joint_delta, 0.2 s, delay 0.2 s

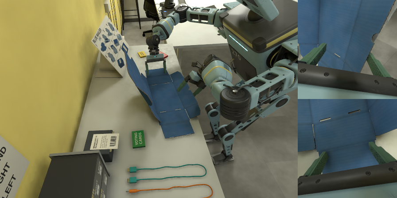R joints 116 51 -105 91 -63 55 -62, 539 -213 818, 0 52 -85, 100 1 0, 106. L joints 113 24 -99 131 -134 95 19, 425 58 859, 55 -1 -84, -84 -2 -55, 104. Torso joints 375. Base. Camera 748 733 1527, -11 -70 -70, -98 18 -3

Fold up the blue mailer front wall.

R486492488493482482503500 L556513537443560468428500 T497
